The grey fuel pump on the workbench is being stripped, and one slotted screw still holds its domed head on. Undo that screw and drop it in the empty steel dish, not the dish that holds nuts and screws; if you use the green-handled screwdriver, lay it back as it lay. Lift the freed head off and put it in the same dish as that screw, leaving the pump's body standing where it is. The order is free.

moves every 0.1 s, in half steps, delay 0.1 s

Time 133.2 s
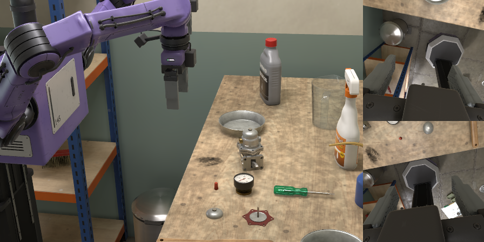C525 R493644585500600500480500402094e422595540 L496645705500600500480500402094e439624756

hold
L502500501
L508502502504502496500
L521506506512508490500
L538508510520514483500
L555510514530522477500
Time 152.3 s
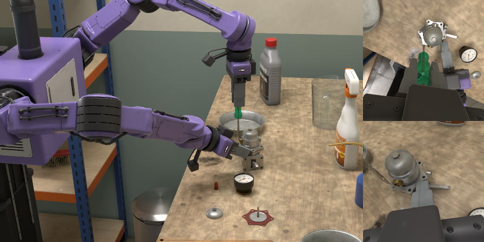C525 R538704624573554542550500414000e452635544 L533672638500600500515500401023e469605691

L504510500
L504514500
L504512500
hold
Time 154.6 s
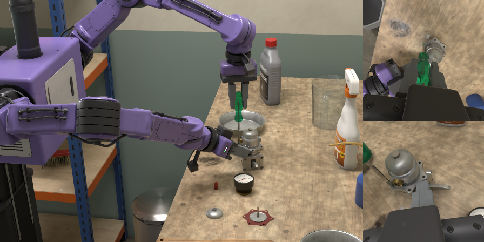C525 R538704624573553542550499414000e452636543 L533674638500600499599500516023e463600679

L503504499
hold
L504504500499500502500
hold
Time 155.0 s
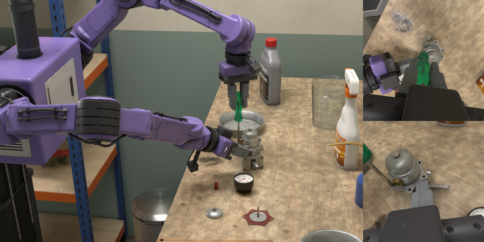C525 R538704624573553542550499414000e452636543 L533674638501600500596499528023e462599677

hold
L503496499
L503492499500508500500
L503490499500550500500
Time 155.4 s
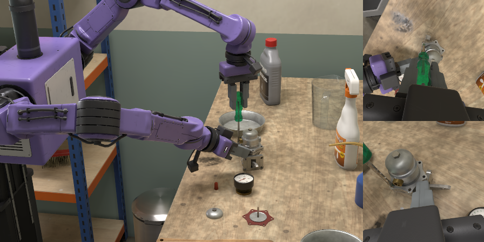C525 R538704624573553542550499414000e452636543 L533674638500600500596500528023e462599677

L503494499500598500500e517508533
L503500499499634502500
L504502500499646502500
L504502502500648500500
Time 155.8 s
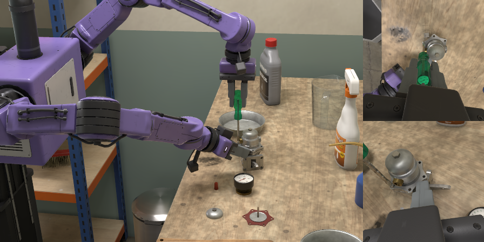C525 R538704624573553542550499414000e452636543 L533673637500600500596500472023e464600681

L504502502500650500500e523522543
L502502501500650500500
L504502502500650500500
L504502500500650500500e524528537
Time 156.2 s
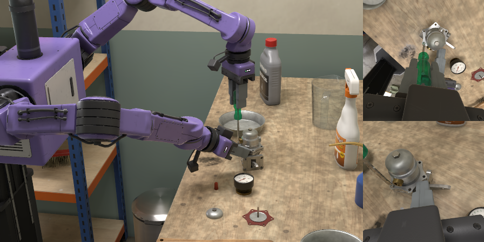C525 R538704624573553542550499414000e452636543 L533673638500600500538500407023e468604688

L504502500500650500500
L504502500502650501500
L504502500500648500500e521536529
L504502502500648500500
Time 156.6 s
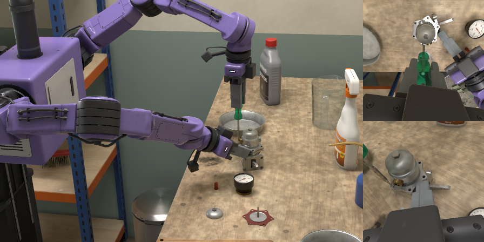C525 R538704624573553542550499414000e452636543 L533673638500600500451500413023e472608694

L504502500500650500500
L504502500500650500500e521538522
L504502500500650500500
L504502500500650500500
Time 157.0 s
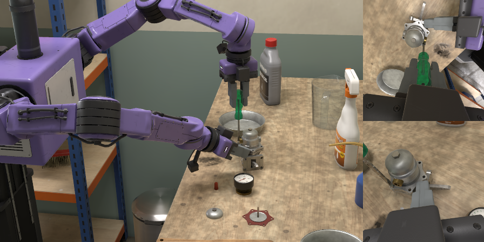C525 R538704624573553542550499414000e452636543 L533673638500600500401500484023e476614698

L504502500500650500500e518540513
L504504497500650500500
L504502497500650500500
L504504497500650500500e514544507
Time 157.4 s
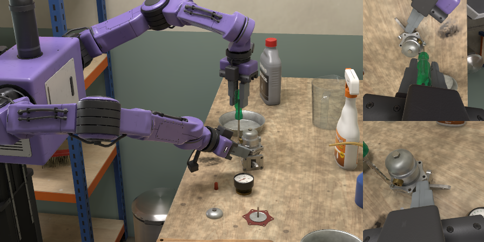C525 R538704624573553542550499414000e452636543 L534673638500600500426500567023e479621701

L503502499500650500500
L504502500500650500500
L504502500500650500500e510540503
L504504497500650500500
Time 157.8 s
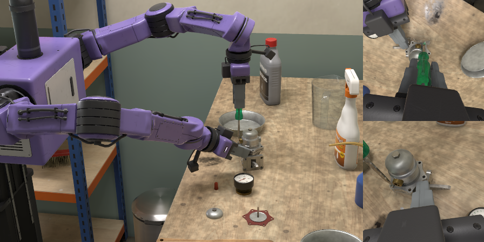C525 R538704624573553542550499414000e452636543 L534673637500600500507500600023e481628702

L502504496500648500500
L503502499500648500500e507538499
L501502498500642500500
L503502499500600500500
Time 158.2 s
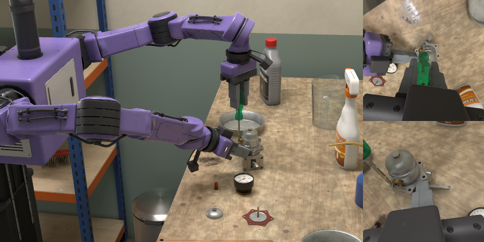C525 R538704624573553542550499414000e452636543 L534673637500600500582500557023e483635701

L503502499500552500500
hold
hold
hold
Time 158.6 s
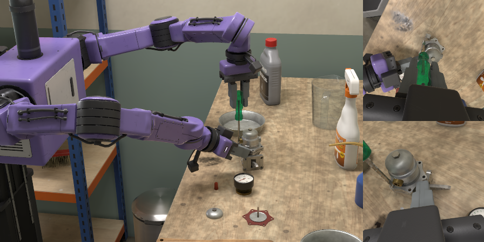C525 R538704624573553542550499414000e452636543 L534673637500600500596500527023e483638701

L503506499
L504512502
L503512504
L501508507500502500500
L500506509
